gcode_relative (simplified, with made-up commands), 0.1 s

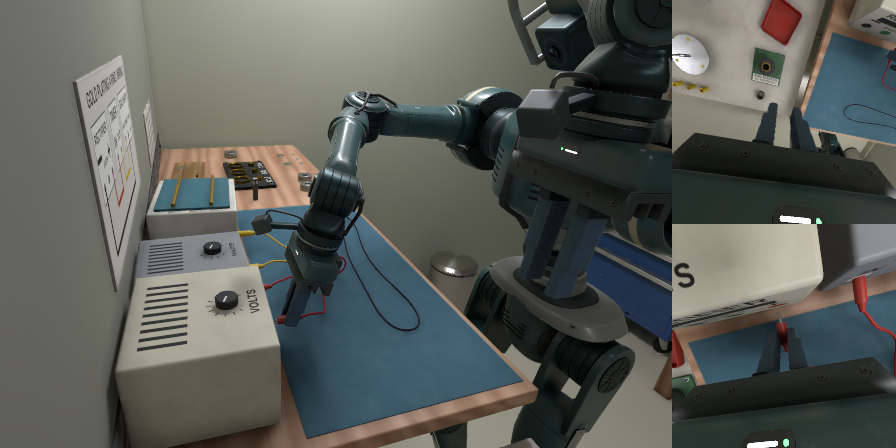R 567 40 50, 30 -1 -95, -4 -100 0, 12. L 417 339 275, 9 0 -100, 0 -100 0, 20. Base. Camera 702 568 453, -33 -85 -41, -94 34 5

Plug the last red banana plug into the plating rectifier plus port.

T1 G91 G1 X2.9 Y0.1 Z0.0 A0.0 B0.0 C0.0 S0.0
